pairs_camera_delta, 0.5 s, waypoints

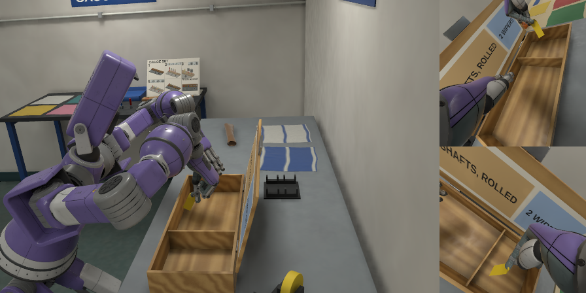R -67 146 1155, -36 85 38, 93 37 6, 0, tips 7 54 120, 20 34 118, 6 47 63, -10 43 55. L -83 67 1437, -8 86 50, -70 -41 59, 30, tips 55 -104 74, 27 -143 97, 5 -153 102, -18 -145 97. Base. Camera 1628, -6 -93 -37

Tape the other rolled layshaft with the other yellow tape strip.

R: position x=+0 y=+0 z=+1 thumb thumb_x=+11 thumb_y=+21 thumb_z=-10 index index_x=+3 index_y=-14 index_z=-10 middle middle_x=+0 middle_y=-2 middle_z=+0 | L: position x=+0 y=+0 z=+1 thumb thumb_x=+0 thumb_y=+0 thumb_z=+0 index index_x=+0 index_y=+0 index_z=+0 middle middle_x=+0 middle_y=+0 middle_z=+0 | base forward=-8 left=+71 turn_left=+0.3
